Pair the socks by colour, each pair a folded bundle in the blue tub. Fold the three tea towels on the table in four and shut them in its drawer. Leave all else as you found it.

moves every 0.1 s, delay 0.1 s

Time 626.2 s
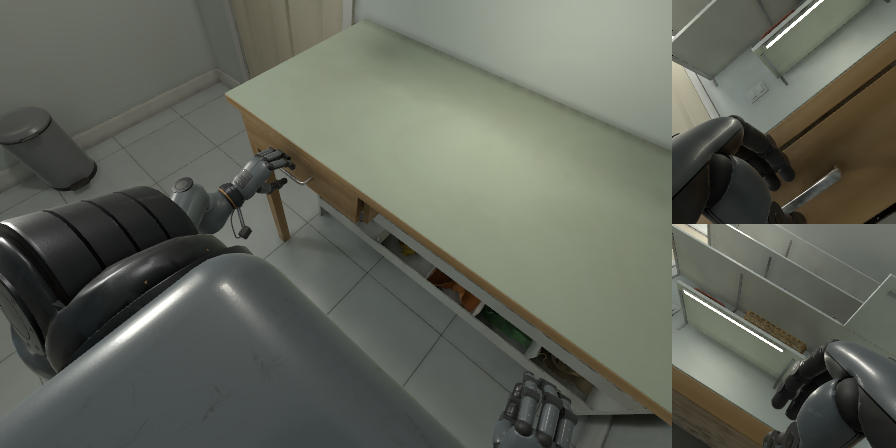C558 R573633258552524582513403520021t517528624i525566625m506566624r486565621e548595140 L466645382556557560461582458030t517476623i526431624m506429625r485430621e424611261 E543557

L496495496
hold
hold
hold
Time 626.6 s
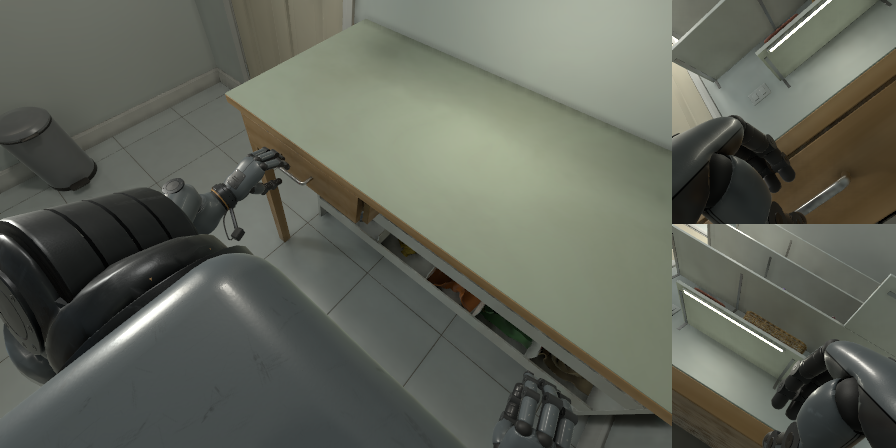C558 R573633258552524582513403520021t517528624i525566625m506566624r486565621e548595140 L464643381556557560461582458029t517476623i526431624m506430625r485430621e423610260 E543557

Rt500495500i500505500m500505500r499506500 L499499498t500506500i501493500m500494500r499494500
R500499499t500489500i501511500m500511500r499509500 L497497497t500512500i501488500m500488500r499488500
R499499497t500484500i501515500m500514500r499515500 L494493494t500517500i502484500m500485500r499487501
R499498496t500482500i502517500m500515500r499512500 L491491491t500518500i502483500m500483500r499485501
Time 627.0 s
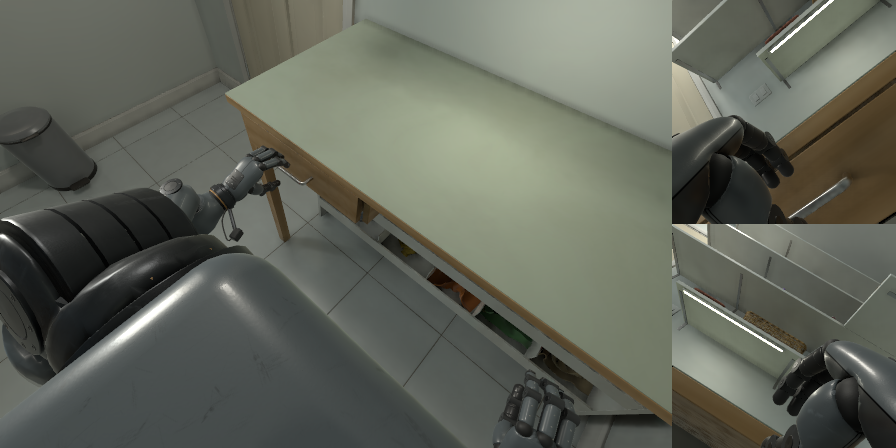C558 R572632258552524582513403520040t517519624i526576625m506575624r485574622e548595140 L463642379556557560461582458050t517486623i527420624m506420625r484420621e423609258 E543557

R499498496t500482500i502517500m500517500r498517500 L490490490t500518500i501485500m500482500r498482500
R499498496t500482500i502517500m500519500r498519499 L491490490t500517500i502484500m500481500r498484499
R499498497t500483499i502517500m500519500r498520499 L491491490t500515499i501488500m500484500r499486499
R499498497t500486498i501514499m500516500r499516499 L491491489e493492489
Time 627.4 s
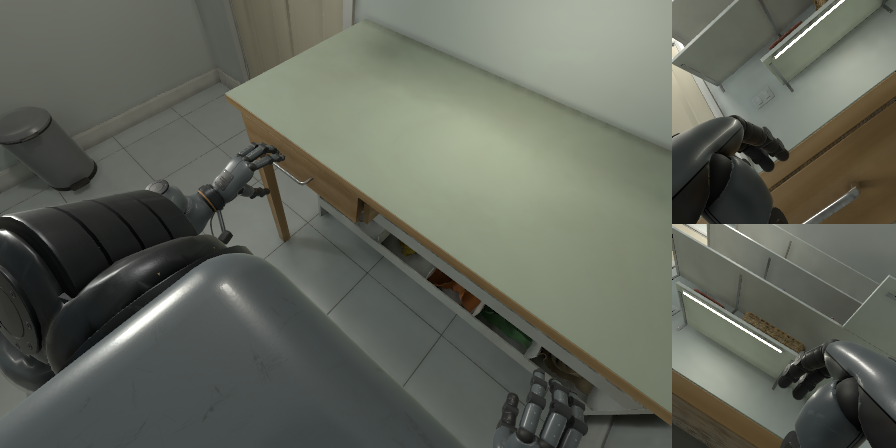C558 R572632256552524582513403520086t516496624i528598625m506598625r483597621e548594139 L459638375556557560461582458094t517508623i529398625m506397625r483400621e421607253 E543557

R499499496 L491491489499500501500i500496499r499494500
R499499496r500505500 L491491489499501501500i500497499r500496500
R499499497 L492491489499501501500
R499499497 L493492488498501501500
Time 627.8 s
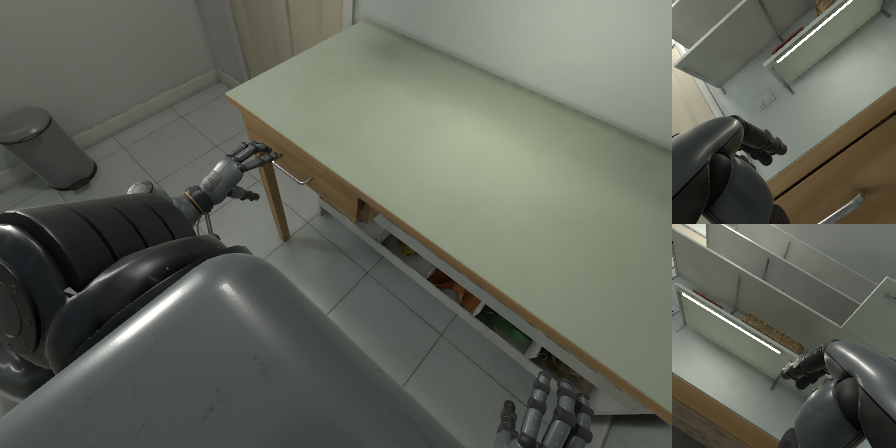C558 R571631255552524582513403520096t516488622i529604624m506607625r482607621e548592138 L455634370556559559459581457096t517513622i529394624m506393625r482393621e417602249 E543557

R499499497 L493492487498501501500
R499499497 L493491487499501502500
R499499497 L494492487499501502500
R499499497 L495492486498501501500
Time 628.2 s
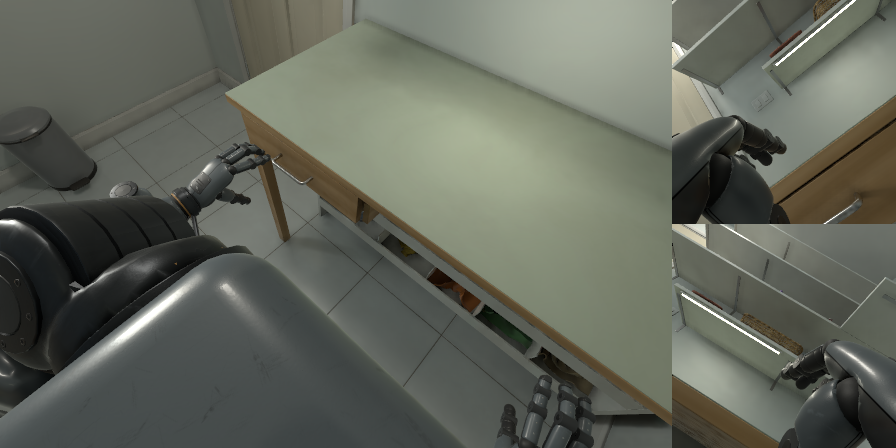C558 R571631253552524582513403520096t516488622i529604624m506607625r482607621e548591137 L452630364555562556457579456096t517513622i529394623m506393625r482393621e415598243 E543557

R499499497 L495492485498502501500
R499499497 L495493486e495488489
R499499498 L497495490499501501500e496490492
R499499499 L498498493e498494495
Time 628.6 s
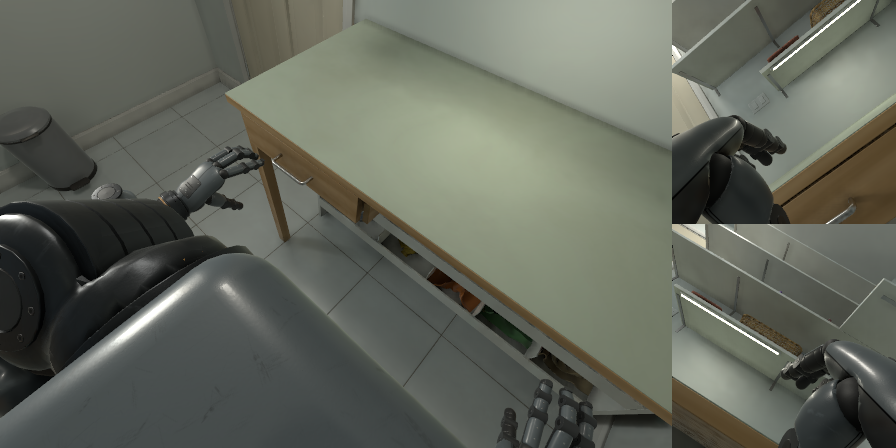C558 R571630252552524582513403520096t516488622i529604624m506607625r482607621e548590136 L450628358555564554455577455096t517513622i529394623m506393625r482393621e413593239 E543557

L499499497
hold
hold
hold
E492499
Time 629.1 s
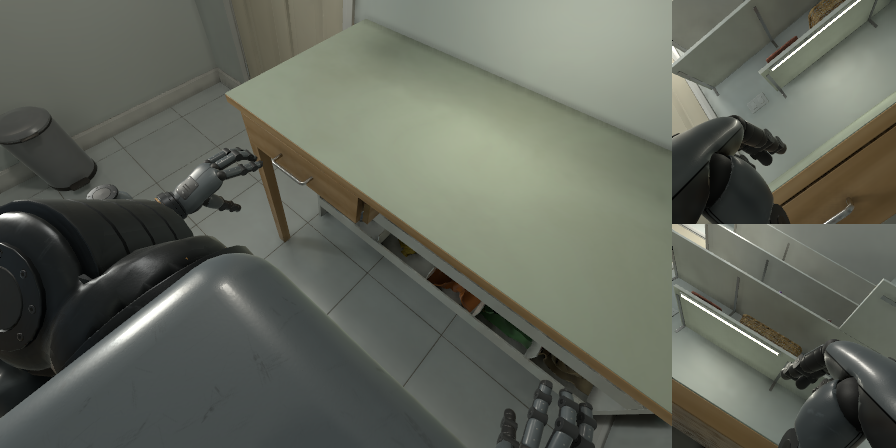C558 R570630252552524582513403520096t516488622i529604624m506607625r482607621e548590136 L450627357555564554454577455096t517513622i529394623m506393625r482393621e413593238 E543557

E469494
E436487
E404481
E383477
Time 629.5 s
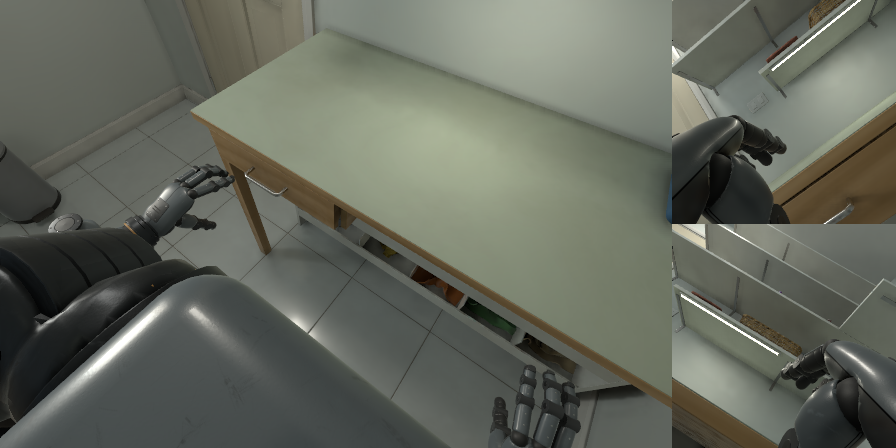C555 R564631266533524591508403523096t516488622i529604624m506607625r482607621e568591148 L424628343542564564465577446096t517513622i529394623m506393625r482393621e414593218 E530555

E380476
E395479
E425485
hold
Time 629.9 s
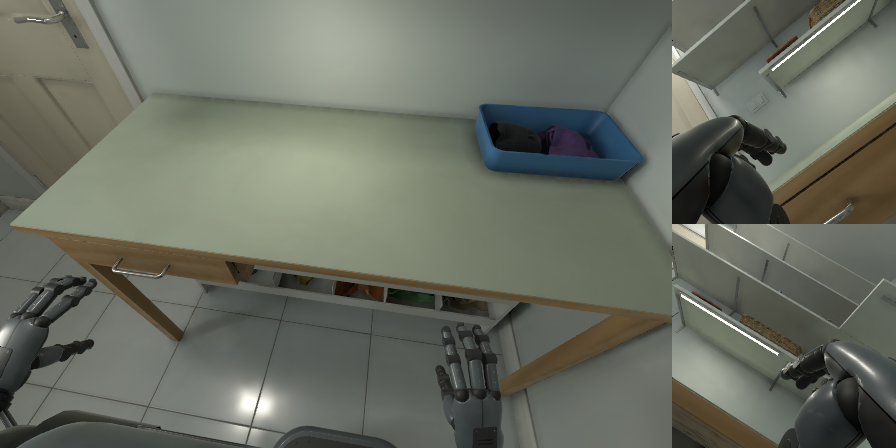C550 R541633291488524596497403524096t516488622i529604624m506607625r482607621e598593187 L381630295508564576493577436096t517513622i529394623m506393625r482393621e429595180 E504549

hold
hold
hold
hold
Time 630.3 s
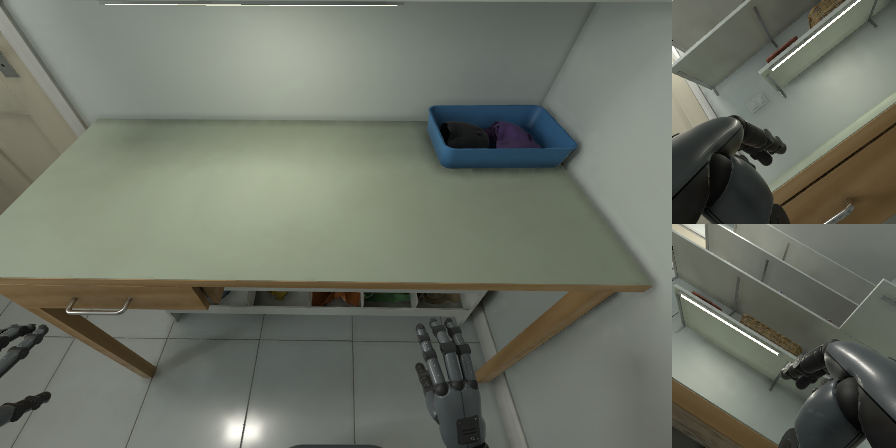C549 R538633293483524596496403524096t516488622i529604624m506607625r482607621e600593193 L378630288503564577497577436096t517513622i529394623m506393625r482393621e432595176 E500549

hold
hold
hold
hold
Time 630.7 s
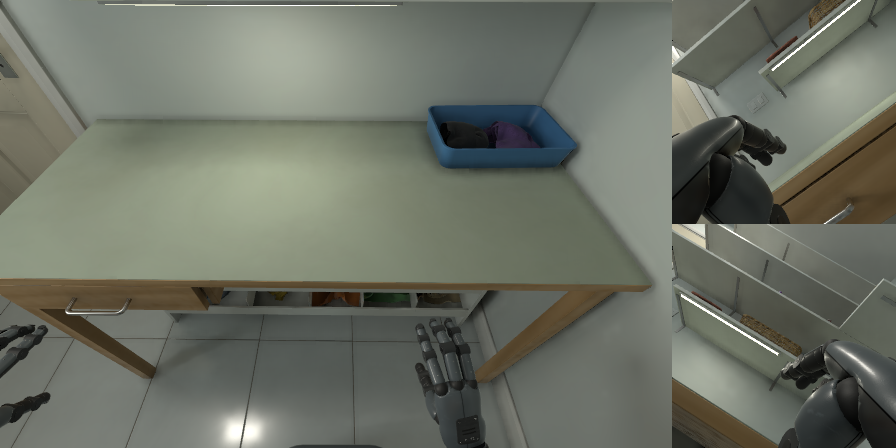C549 R538633293482524596496403524096t516488622i529604624m506607625r482607621e600593193 L378630288503564577497577436096t517513622i529394623m506393625r482393621e432595175 E500549

hold
hold
hold
hold
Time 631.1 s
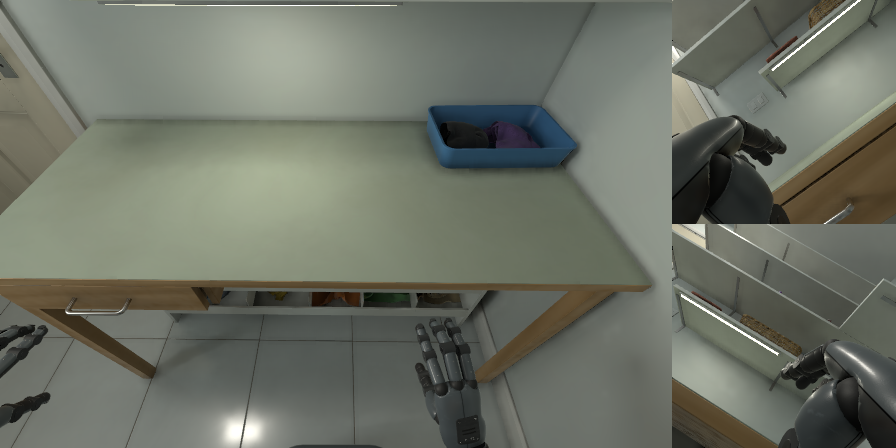C549 R538633293482524596496403524096t516488622i529604624m506607625r482607621e600593193 L378630288503564577497577436096t517513622i529394623m506393625r482393621e432595175 E500549

done
